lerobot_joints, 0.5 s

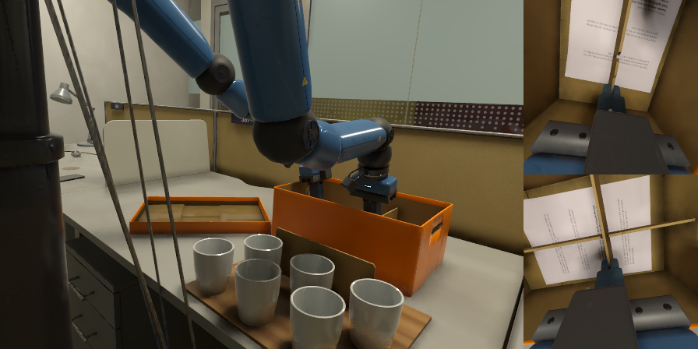R joints 0 11 82 0 -82 0, 554 -214 112, 21 0 -98, 0 -100 0, 2. L joints -21 41 32 12 -69 -73, 605 -27 100, 0 -21 -98, -100 0 0, 2. Torso joints 781. Base. Camera -203 -524 387, 73 65 -21, 68 -74 5
{"right_j1.pos": -0.2, "right_j2.pos": 11.5, "right_j3.pos": 82.4, "right_j4.pos": -0.1, "right_j5.pos": -81.9, "right_j6.pos": 0.2, "right_grip.pos": 3, "left_j1.pos": -20.6, "left_j2.pos": 41.3, "left_j3.pos": 31.8, "left_j4.pos": 11.9, "left_j5.pos": -69.3, "left_j6.pos": -73.3, "left_grip.pos": 3, "t1.pos": 780.6, "forward.pos": 0.0, "left.pos": 0.0, "turn_left.pos": 0.0}

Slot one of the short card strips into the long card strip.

{"right_j1.pos": -0.2, "right_j2.pos": 11.6, "right_j3.pos": 80.9, "right_j4.pos": -0.1, "right_j5.pos": -80.6, "right_j6.pos": 0.2, "right_grip.pos": 25, "left_j1.pos": -20.6, "left_j2.pos": 41.3, "left_j3.pos": 31.9, "left_j4.pos": 11.9, "left_j5.pos": -69.3, "left_j6.pos": -73.3, "left_grip.pos": 24, "t1.pos": 780.6, "forward.pos": -0.1, "left.pos": 0.0, "turn_left.pos": 0.0}
